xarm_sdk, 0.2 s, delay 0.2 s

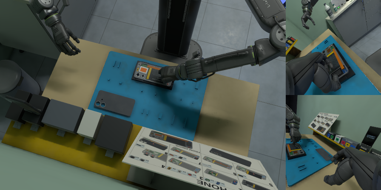R 429 -321 142, 1 50 -87, 87 42 25, 43, tips 13 11 105, 18 67 105, 3 67 105, -10 67 102, -23 69 92. L 414 66 37, -7 3 -100, -5 100 4, 12, tips 14 -22 91, 15 -56 92, 6 -37 61, -8 -34 54, -18 -33 48. Base. Camera 855 113 1068, -30 -12 -95, -28 96 -3
right.set_servo_cartesian([429.2, -320.7, 142.3, 163.8, -25.5, 123.2])
right.set_gripper_position(453)
right.move_thumb(12.9, 11.4, 104.7)
right.move_index(17.5, 67.0, 105.5)
right.move_middle(3.3, 66.9, 105.5)
right.move_ring(-10.1, 67.2, 102.2)
right.move_little(-23.2, 68.7, 91.8)
left.set_servo_cartesian([414.5, 65.9, 37.0, 177.8, -3.7, -176.8])
left.set_gripper_position(123)
left.move_thumb(14.4, -22.3, 90.7)
left.move_index(14.5, -56.4, 92.0)
left.move_middle(5.5, -36.6, 60.7)
left.move_ring(-8.0, -34.1, 54.0)
left.move_little(-18.3, -33.3, 47.9)
base.move(0.0, 0.0, 0.0)

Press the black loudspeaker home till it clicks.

right.set_servo_cartesian([429.6, -320.6, 142.2, 163.8, -25.4, 123.2])
right.set_gripper_position(452)
right.move_thumb(12.8, 11.7, 104.7)
right.move_index(17.6, 67.2, 104.7)
right.move_middle(3.3, 66.8, 104.8)
right.move_ring(-10.1, 67.1, 102.2)
right.move_little(-23.1, 68.5, 91.8)
left.set_servo_cartesian([415.0, 65.7, 36.3, 179.1, -3.0, -176.9])
left.set_gripper_position(45)
left.move_thumb(14.4, -27.4, 90.7)
left.move_index(14.5, -50.8, 92.0)
left.move_middle(5.5, -36.6, 62.2)
left.move_ring(-8.0, -34.2, 54.6)
left.move_little(-17.8, -33.3, 49.6)
base.move(0.0, -0.1, 0.0)
